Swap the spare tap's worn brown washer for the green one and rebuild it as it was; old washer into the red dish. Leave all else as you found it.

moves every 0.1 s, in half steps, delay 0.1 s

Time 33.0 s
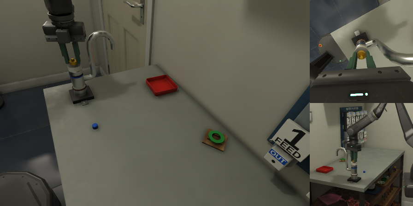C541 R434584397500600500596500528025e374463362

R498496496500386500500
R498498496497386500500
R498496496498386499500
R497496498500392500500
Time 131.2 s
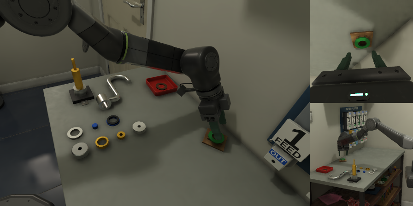C541 R560607347545587478545500590061e452520338

hold
hold
hold
hold
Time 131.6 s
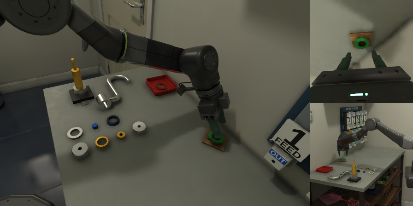C541 R560607347545587477545500590061e452520338

hold
R500512500
R502528501
R503536502
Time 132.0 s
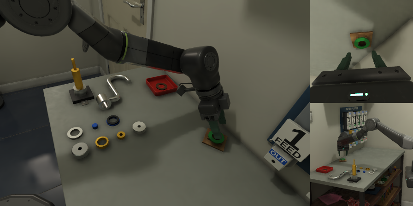C541 R560608347545587478545500590061e452521338

R503532502
R500526503
R499518502
R497508500
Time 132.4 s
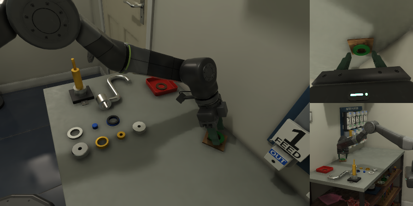C541 R561616348545587477545500589061e454527339

hold
hold
hold
R498498499500498500486
hold
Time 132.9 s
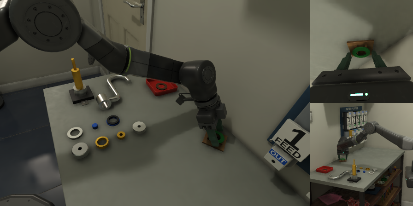C541 R561617348545587478545500589061e454527339

hold
hold
hold
hold
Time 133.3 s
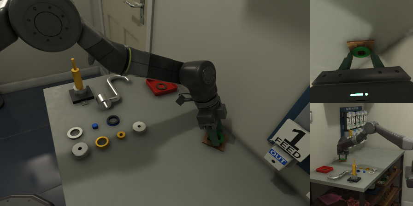C541 R561617348545587478544500590051e454527339

R497484500
R497458500500500500494
R497430500500504500500
R496406499500510500500
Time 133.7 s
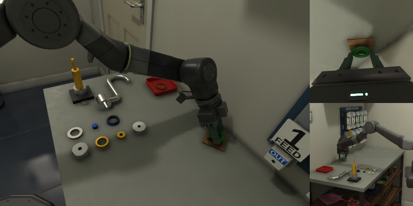C541 R561613348545587478544500590051e453525339

R493394500500516500500
R486390502500518500500
R472396507500520500500
R459400511500520500500
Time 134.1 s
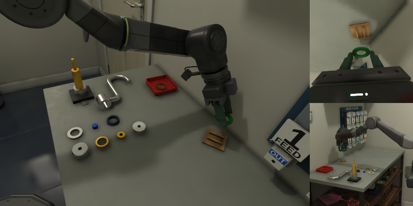C541 R560592348542587474553500585051e450516339

R440414520500518500500
R421432528500518500500
R407452533500516500500
R401472535500514500500
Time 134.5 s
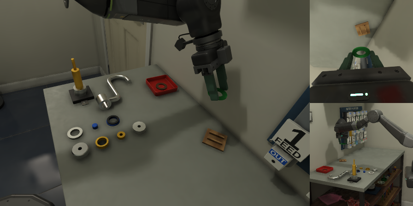C541 R548574352539587468564499577051e441502340

R399486537499512502500
R398494538499510502500
R397498540500508500500
R395498539500508500500
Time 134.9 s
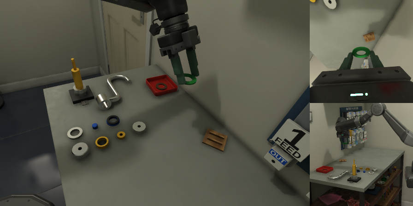C541 R526570360535586464571500570051e427488343

R397498537500508500500
R398498538500508503500
R398500538500510503500
R398500538500510500500
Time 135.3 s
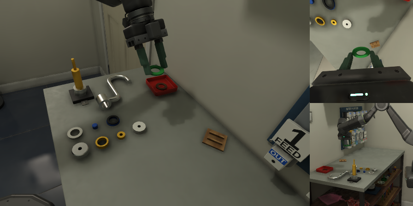C541 R504570369534586462575500566051e415479346

R397500537500508500500
R397498537500508500500
R398498538502508501500
R398500538500508503500
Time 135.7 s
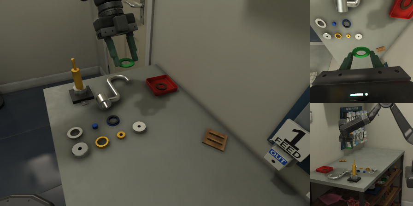C541 R481570377531586460579499561051e403474348

R399498537499510502500
R399498537500508500500
R398500538502508501500
R398500538502508501500
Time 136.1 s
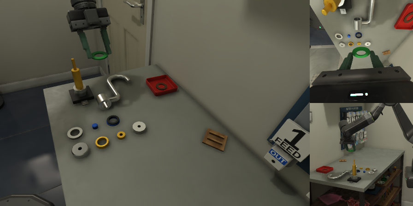C541 R459570386529586458583499556051e392471351

R406506534499508502500
R420516530499508502500
R444540520
R471568508
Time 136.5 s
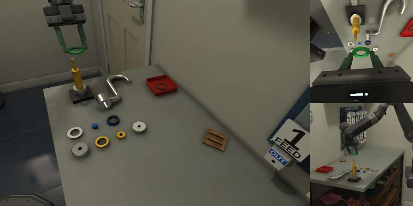C541 R439572394526586457586500551051e383470354

R490576500
R498564499
R500540497
R500516497
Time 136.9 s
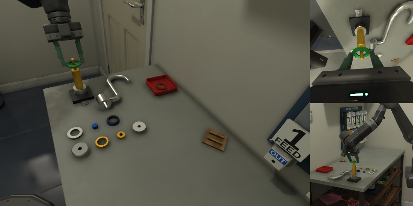C541 R435586395525586456586500550051e383476362

hold
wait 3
R501498498
hold
hold
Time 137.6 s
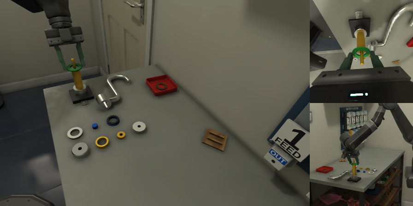C541 R435589395525586457586500550051e384477363

hold
R501508496
R502518494
R502532497
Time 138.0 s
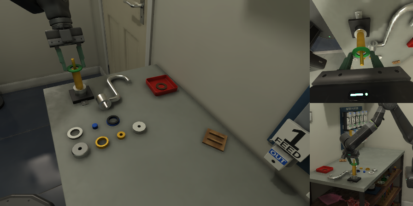C541 R435590395525586456586500550051e384477363

R500544497
R500550497
R500550497
R500548497
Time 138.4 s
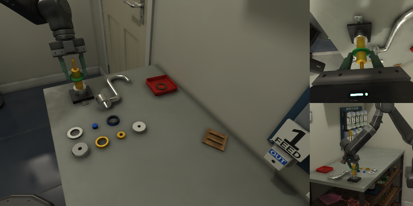C541 R435600395525586456586500550051e386481367

R500544497
R501536498
R501524498
R498510499
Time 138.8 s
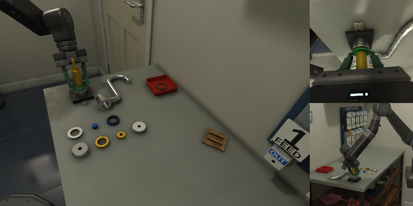C541 R435609395525586456586500550051e388487372

hold
R500500497
hold
R500500497500502500510
hold
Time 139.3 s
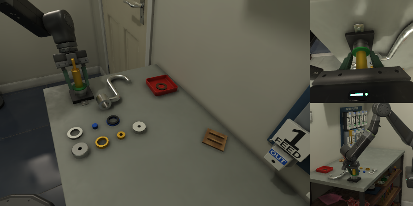C541 R435610395525586456586500550051e388488373

hold
hold
R501494498
R500474497
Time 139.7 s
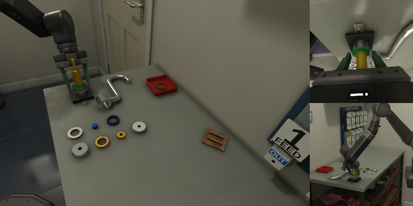C541 R435610395525586456587500550061e388488373

R500448497
R498424499
R500406500
R500398497
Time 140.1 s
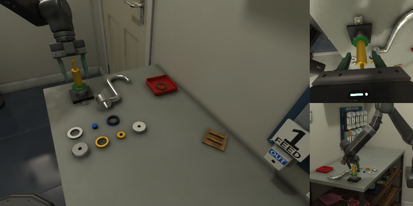C541 R435597395525586456587500550061e386482368

R499400494
R502414484500500500500
R507432468
R512460438
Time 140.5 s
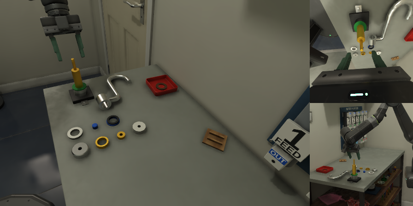C541 R436577393525587457587500550061e382472357

R517484415
R519498402
R519504399
R518512401
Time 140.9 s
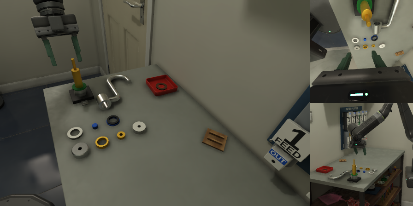C541 R439574375525587457587500550061e382465345

R517524402
R515544411
R514562422
R512578441
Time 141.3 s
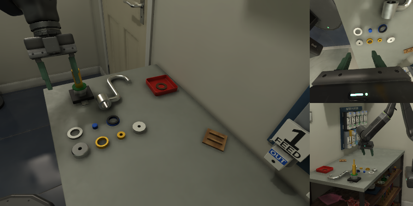C541 R443582354525587457587500550061e385462337

R507588460
R503594477
R500592487
R499574494
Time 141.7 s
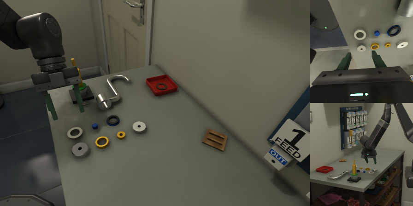C541 R445601347525586456587500550061e395468345

R498550499
R498524499
hold
hold
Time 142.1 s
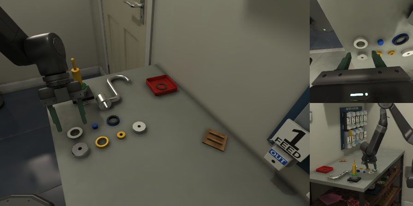C541 R445611346525586456587500550061e401476353

hold
R500520500502500501497
R500540500
R498540499
R497530500
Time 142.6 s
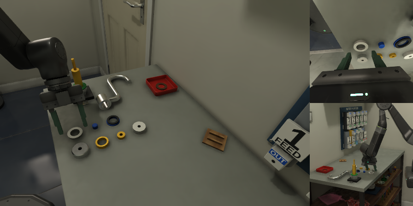C541 R445615346525587457587500550058e404479355

R498516499
hold
hold
hold
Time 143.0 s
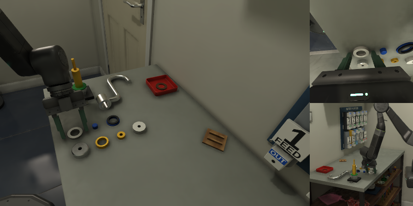C541 R445620346525587457587500550058e406482358

hold
hold
hold
R497500500
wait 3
R500498497500500500484
hold
hold
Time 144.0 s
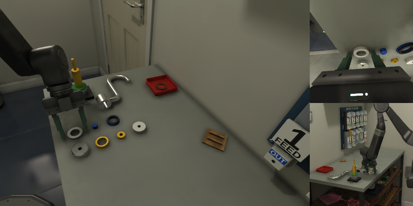C541 R445620347525587457587500550058e406482358

hold
hold
hold
R500486500
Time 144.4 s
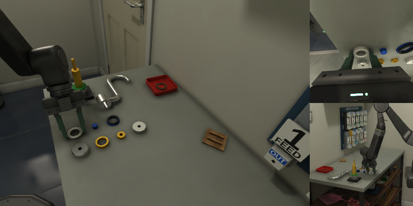C541 R445620347525587457587500550045e406482358

R500460500501500498496
R498432499
R497408498
R499394502
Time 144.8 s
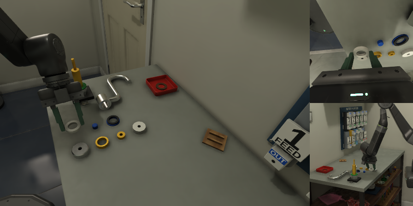C541 R445609347525587457587499550045e401476353

R498392506497500500500
R495396516
R493400532
R490410550
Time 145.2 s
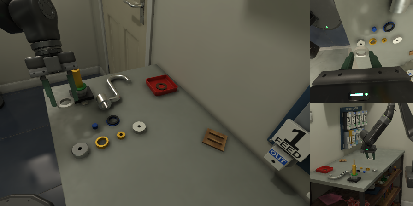C541 R444586350525587457587500550045e389463339

R485426569
R482446587
R481466598
R480482603
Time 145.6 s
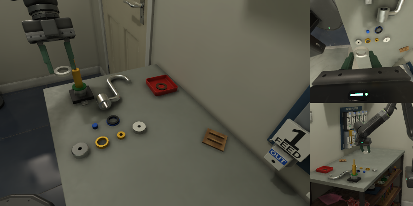C541 R441571366525586456587500550045e382460337

R480494605
R481504598
R482514587
R487534563
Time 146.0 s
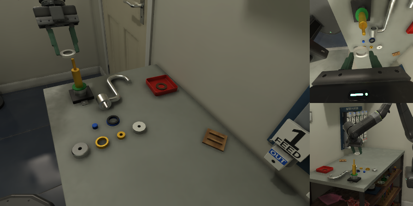C541 R436570389525586456587500550045e381467349

R493564532
R498574509
R500564500
R500540497
